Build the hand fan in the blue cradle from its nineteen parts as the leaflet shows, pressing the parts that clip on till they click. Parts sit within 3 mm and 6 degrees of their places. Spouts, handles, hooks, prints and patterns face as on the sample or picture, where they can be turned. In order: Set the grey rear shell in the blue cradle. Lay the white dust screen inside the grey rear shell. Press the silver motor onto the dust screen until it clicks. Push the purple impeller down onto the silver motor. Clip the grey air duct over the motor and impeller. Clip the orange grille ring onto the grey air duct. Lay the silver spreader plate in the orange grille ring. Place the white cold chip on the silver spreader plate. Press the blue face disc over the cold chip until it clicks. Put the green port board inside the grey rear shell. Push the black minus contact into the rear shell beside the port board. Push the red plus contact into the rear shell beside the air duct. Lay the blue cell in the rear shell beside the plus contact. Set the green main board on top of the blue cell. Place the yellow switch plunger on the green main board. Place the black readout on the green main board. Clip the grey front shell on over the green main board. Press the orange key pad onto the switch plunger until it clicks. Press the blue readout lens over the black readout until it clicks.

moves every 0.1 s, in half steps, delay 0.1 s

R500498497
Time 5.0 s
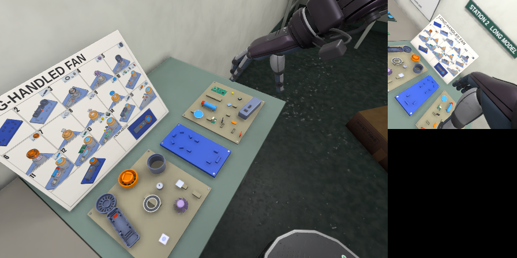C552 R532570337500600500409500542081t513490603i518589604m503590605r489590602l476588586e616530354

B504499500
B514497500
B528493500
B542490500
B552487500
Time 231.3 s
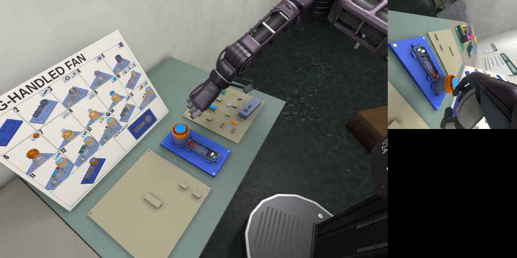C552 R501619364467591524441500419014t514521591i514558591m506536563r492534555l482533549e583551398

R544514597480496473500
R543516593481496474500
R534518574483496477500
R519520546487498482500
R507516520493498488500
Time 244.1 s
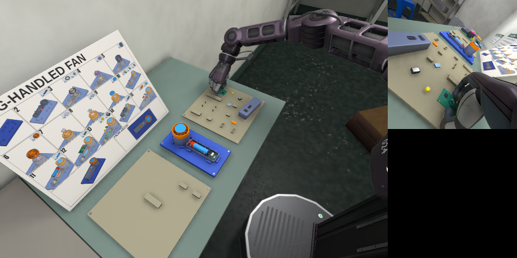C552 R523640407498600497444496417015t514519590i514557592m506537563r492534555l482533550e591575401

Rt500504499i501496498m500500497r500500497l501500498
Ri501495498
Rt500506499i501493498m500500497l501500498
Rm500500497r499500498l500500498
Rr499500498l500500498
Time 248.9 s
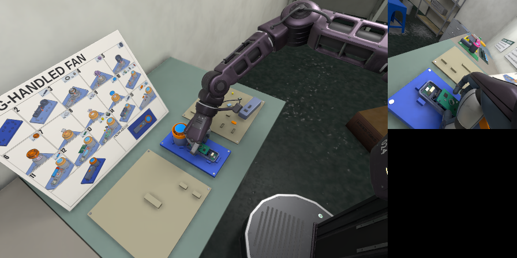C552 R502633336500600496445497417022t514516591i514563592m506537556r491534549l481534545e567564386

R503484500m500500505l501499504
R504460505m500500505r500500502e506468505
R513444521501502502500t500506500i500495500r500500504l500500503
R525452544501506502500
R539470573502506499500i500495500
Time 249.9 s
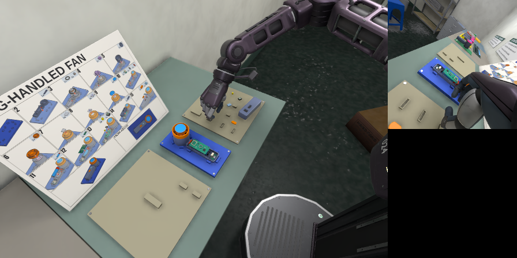C552 R517624366500600498439498421010t514523591i515553592m506537562r491534555l482533550e589559402

R556504610503506500500t500502499i500497499r500500499l501500499e576510529
R558506609503506500500t500502499i499500500r501500500l501500500e569510524
R556504607502506499500t500502499i500498499e560510518
R556506607502506499500t500501500i500501500r500500501e552514514
R547510592502506499500
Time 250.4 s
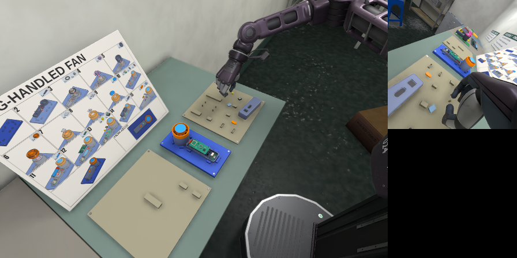C552 R531626393500600499435499424006t514526590i515552591m506537562r492534555l483532550e606562407

R533518562
R516516533502502499500
R505508511
hold
hold
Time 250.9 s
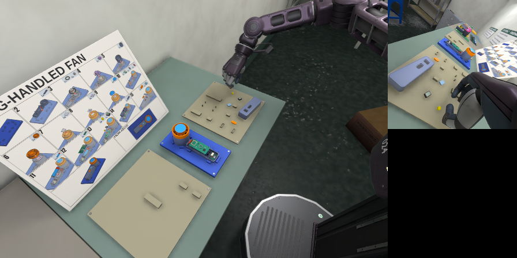C552 R535629402500600499434499425006t514526590i515553591m506537562r492534556l482533550e610564408

hold
R499516498
R499532498
R499544498
R500544497
R502536499
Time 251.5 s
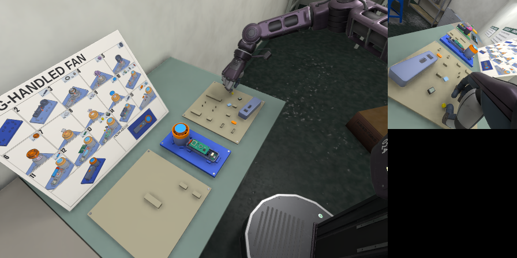C552 R535636403500600499434500425006t514526590i515553591m506537562r492534556l482533550e608568407

R502522499
hold
hold
hold
Rt500504500i500496500
hold
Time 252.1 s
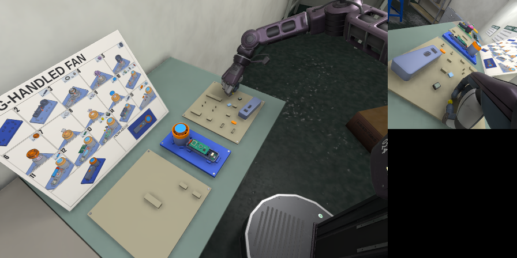C552 R535639403500600499434500425005t514527590i515552591m506537562r492534556l482533550e607569407

Ri500496500
Rt500503500i500496500
Ri500496500
Rt500503500i501496500
Rt500501500i500499500
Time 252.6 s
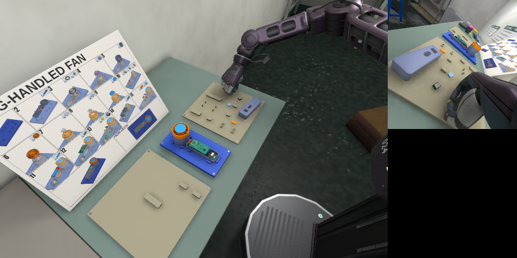C552 R535639403500600499434500425000t514531591i516547592m506537562r492534556l482533550e607569407

Rt500501499i500498499r500500499
R500500497t501504497i501496497m500500498r500500497l500500498
Rm500500497
Rt501505498i501495498
Rm500500497r500500498l501500498
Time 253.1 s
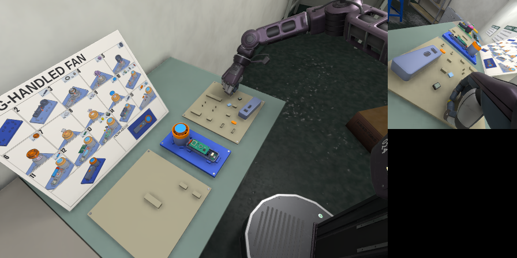C552 R535639403500600499434500425000t515531590i516546591m506537559r492534553l482533548e607569407

Rr500500498
Rm500500497r500500498l501500498
hold
Rm500500498r500500498l500500498
Rm500500498r500500498
hold
R500500500m500500498r500501498l500501499
hold
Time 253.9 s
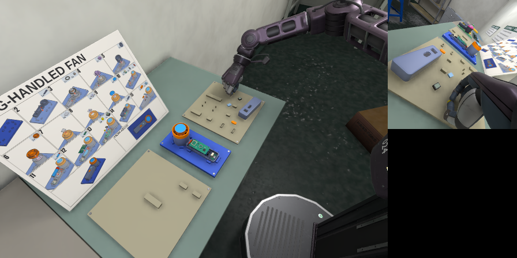C552 R535639403500600499434500425000t515531591i516546592m506537554r492534549l482533545e607569407

hold
hold
R500492497
R498484494i501495497m500501499r499501499l500501499
R489470478e498480501
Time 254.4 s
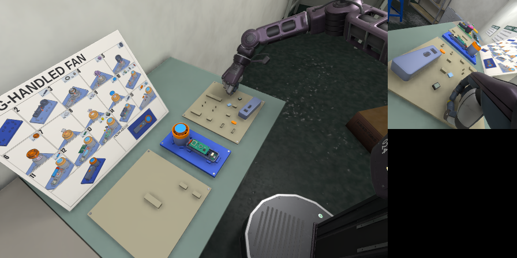C552 R535638403500600499434500425000t515531591i516546592m506538553r492535548l482534544e607569407

R479464454e494474499
R464466427e480472497
R455474409
R451480399
R450482398
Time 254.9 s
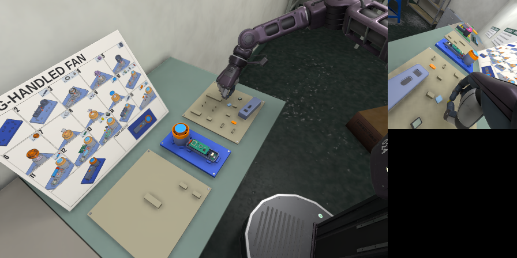C552 R526631385500600500434500425000t515531591i516546592m506538552r491535547l482535543e601563406

R450484398e440476479
R449486396e434476474
R450486398e429474468
R450486398e431476464
R449484396e428472456
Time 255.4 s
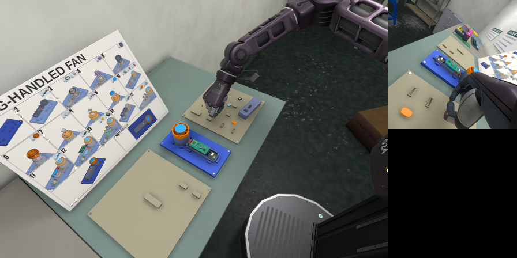C552 R514627361500600500434500425000t515531591i516546592m506538552r491535547l482535543e584557399

R452486397
R451490399
R454494407
R466502430
R481510457e472496471
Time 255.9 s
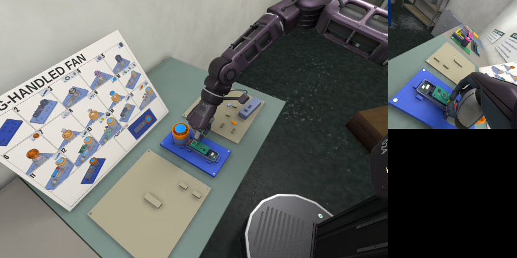C552 R502626338500600500434500425000t515531591i516546592m506538552r491535547l482535543e568553386

R494510482
hold
hold
hold
R502510499
R502520499499500498500
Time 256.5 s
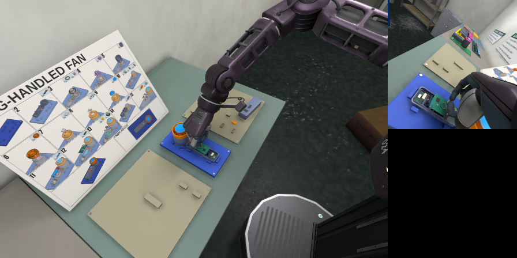C552 R501627336500600499434500425000t515531591i516546592m506538552r491535547l482535543e566553384

R502522499
R500514500
R500510497
R500508497
R500506497
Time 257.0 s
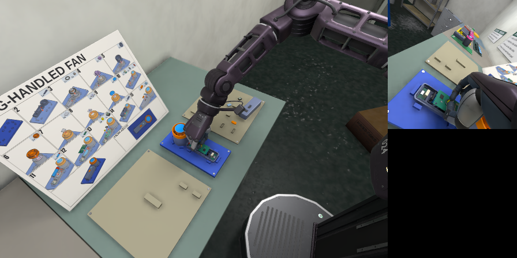C552 R502632336501600499434500425000t515531591i516546592m506538552r491535547l482535543e566557384

hold
hold
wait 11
Rt500503499i500498499
Rt500499500i500499500
Rt500498500i500502500
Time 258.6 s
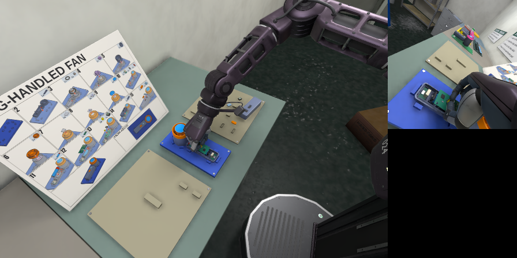C552 R501632336501600499434500425000t515531591i516546592m506538552r491535547l482535543e566557385

Rt500495500i500505500
hold
Rt500498500i499505500
Rm500499504r500498502l500499502
Rm500498506r500499505l500499504
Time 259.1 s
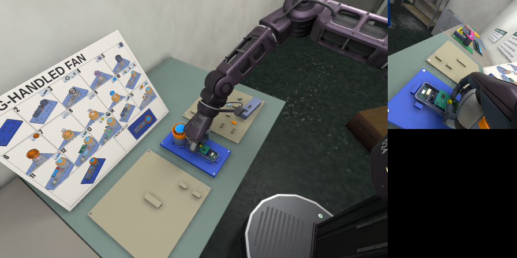C552 R501632336501600499434500425006t515526591i516552592m506538552r491535547l482535543e566557385

R503488500501502502500m500499507
R506470505502506503500m499500505r500500503
R521460525505510506500t500497500i500503500m499500504r500500502l500500501
R541464552508514507500l500500501e548444532
R556474576508514507500r500500502l500500501e569466551
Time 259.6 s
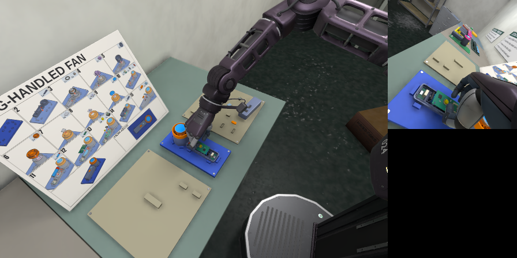C552 R504627340498600501430499428007t515525590i515554592m505536561r491534553l481534547e571548388

R564488587508514507500i499500500l501500501e587498565
R567498592509514506500r500500502l501500501e602524572
R569502594509514506500e608538567
R566502593510514507500l500500501e610546556
R566504593510516507500
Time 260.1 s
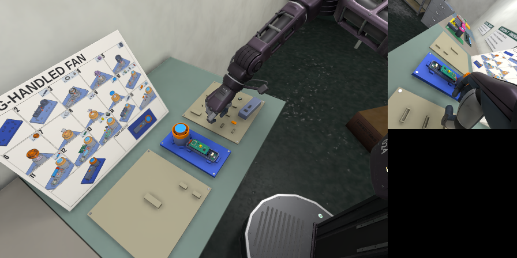C552 R519625362492599508422499437009t515524590i514555592m505536562r491534555l482533549e595553403

R566504593512516506500e608532532
R566504593511514505500e609528524
R566504593508512504500
R563508590508512504500
R552512571508512504500
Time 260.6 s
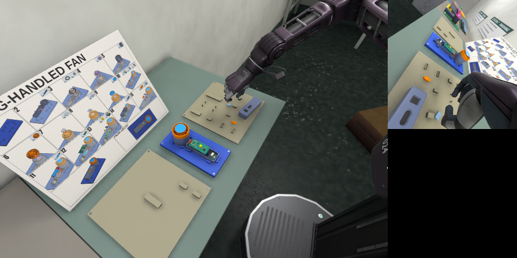C552 R535626386489598517415499447010t515524590i514555592m505536562r491534555l482533549e621560409

R534516547510510503500
R515512521507508502500
R505506506
hold
hold
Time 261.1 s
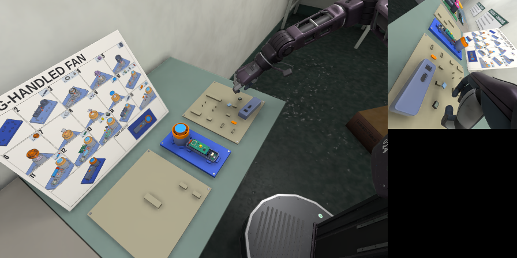C552 R541629395488597523412500453010t515524590i514555592m505536562r491534555l482533549e627562409

hold
R499516498
R499532498500498500500
R499546498
R499544498
R500534497500498500500
